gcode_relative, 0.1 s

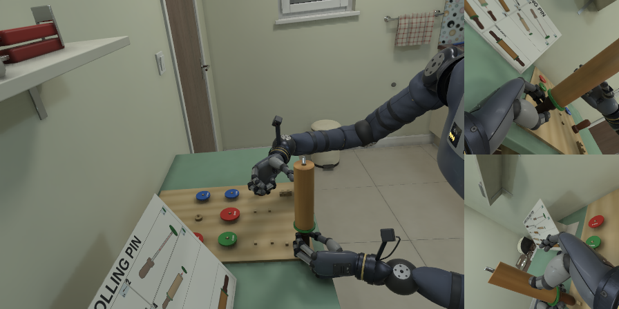R 502 -28 196, -43 90 2, 90 43 -9, 68, tips 15 6 124, 23 88 126, 6 89 125, -10 41 66, -22 40 59. L 436 17 62, 56 -82 -5, -83 -56 -2, 18, tips 15 -29 124, 24 -62 125, 6 -62 125, -10 -43 56, -22 -42 50. Base. Camera 447 639 629, 21 -87 -45, -98 -17 -11

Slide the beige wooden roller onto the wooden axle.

T1 G91 G1 X7.6 Y0.8 Z-5.6 A-3.8 B-0.9 C-1.7 S67.9
T2 G91 G1 X0.0 Y0.0 Z0.0 A0.0 B0.0 C0.0 S3.4
